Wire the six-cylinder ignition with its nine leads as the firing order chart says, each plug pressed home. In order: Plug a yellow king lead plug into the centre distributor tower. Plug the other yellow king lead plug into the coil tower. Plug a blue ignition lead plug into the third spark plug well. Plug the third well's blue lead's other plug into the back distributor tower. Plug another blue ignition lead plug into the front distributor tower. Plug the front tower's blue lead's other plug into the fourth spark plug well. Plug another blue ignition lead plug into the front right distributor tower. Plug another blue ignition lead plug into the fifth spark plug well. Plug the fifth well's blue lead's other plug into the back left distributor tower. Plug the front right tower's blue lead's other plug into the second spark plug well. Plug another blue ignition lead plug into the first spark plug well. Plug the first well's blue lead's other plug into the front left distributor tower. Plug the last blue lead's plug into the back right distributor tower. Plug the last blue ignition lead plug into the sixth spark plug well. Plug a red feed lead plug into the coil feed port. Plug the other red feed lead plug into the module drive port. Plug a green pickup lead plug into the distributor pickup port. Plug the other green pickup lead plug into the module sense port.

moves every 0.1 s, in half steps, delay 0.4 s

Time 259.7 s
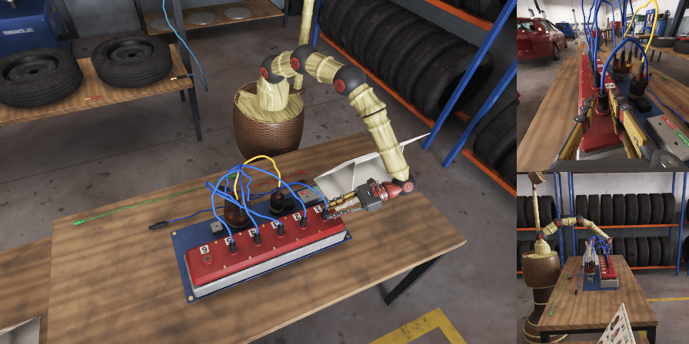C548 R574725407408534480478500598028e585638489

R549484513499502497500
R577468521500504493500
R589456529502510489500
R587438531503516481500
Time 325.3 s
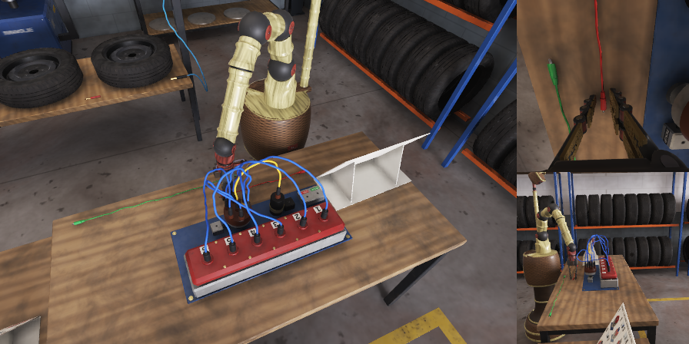C548 R473758452495600498540500408028e503605511

hold
hold
hold
hold
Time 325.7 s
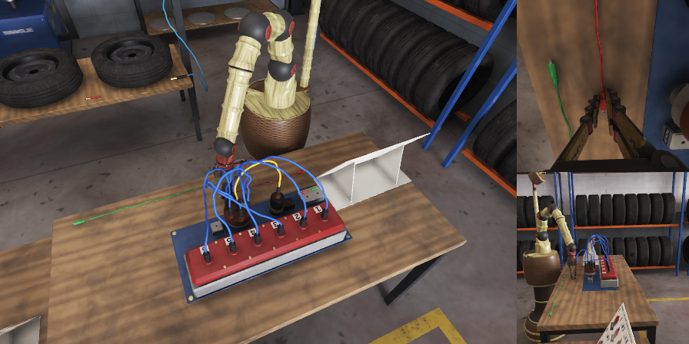C548 R473758452495600498540500408012e503605511

hold
hold
R511474509500502500500
R524454522499506497500
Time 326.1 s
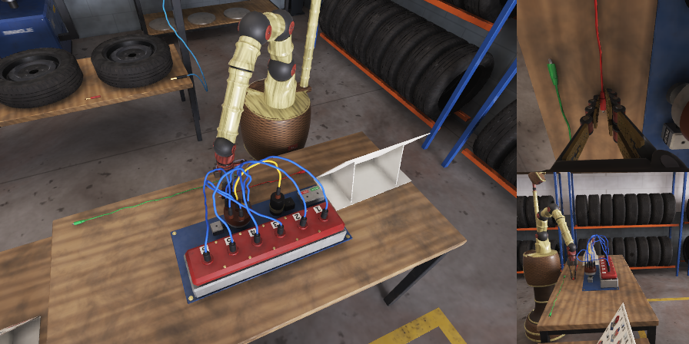C548 R473758452495600498540500408011e503605511

R544448550503512492500
R562462576505520484500
R571482589506526480500
R574496591506530476500
R578502586508534469500
